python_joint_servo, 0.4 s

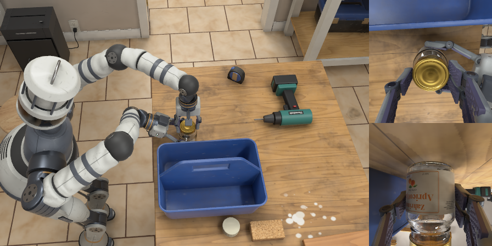R joints 138 -15 58 96 -123 -84 130, 509 60 49, 90 -17 -41, 19 98 0, 69. L joints 146 2 50 54 -39 -87 124, 509 60 116, 0 0 -100, -100 5 0, 59. Torso joints 393. Camera 446 -672 1229, 4 56 -83, 100 -7 0
right.servo_j([2.406, -0.267, 1.004, 1.668, -2.147, -1.475, 2.262])
right.gripper.move(0.069)
left.servo_j([2.547, 0.032, 0.872, 0.940, -0.683, -1.512, 2.166])
left.gripper.move(0.059)
torso.move(0.393)

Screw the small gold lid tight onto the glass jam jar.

right.servo_j([2.406, -0.268, 1.003, 1.668, -2.147, -1.476, 2.263])
right.gripper.move(0.055)
left.servo_j([2.544, 0.034, 0.869, 0.952, -0.684, -1.499, 2.169])
left.gripper.move(0.045)
